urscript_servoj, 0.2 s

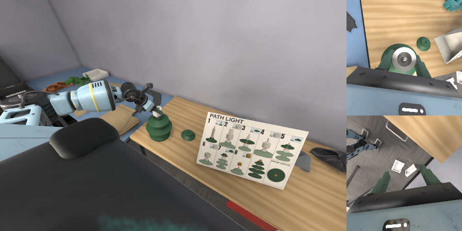R joints 47 96 -43 123 -89 83 -21, 304 -467 1032, 1 -1 -100, 76 -65 1, 80. L joints 53 81 -52 108 -104 46 9, 488 431 1011, 58 -20 -79, -32 -95 1, 55. Torso joints 509. Base. Head 34 41. Camera 94 48 1441, 62 43 -66, 57 -82 0
servoj([0.8250, 1.6801, -0.7491, 2.1432, -1.5593, 1.4461, -0.3661]) # right
rq_move(70) # right
servoj([0.9288, 1.4154, -0.9063, 1.8900, -1.8149, 0.8103, 0.1572]) # left
rq_move(128) # left
set_torso([0.509])
set_base([0.000, 0.000, 0.0000])
set_head([0.6021, 0.7214])

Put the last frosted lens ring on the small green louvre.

servoj([0.9203, 1.4118, -0.9108, 1.8856, -1.8218, 0.7992, 0.1575]) # left
rq_move(137) # left
set_base([0.000, 0.000, -0.0002])
set_head([0.6005, 0.7209])
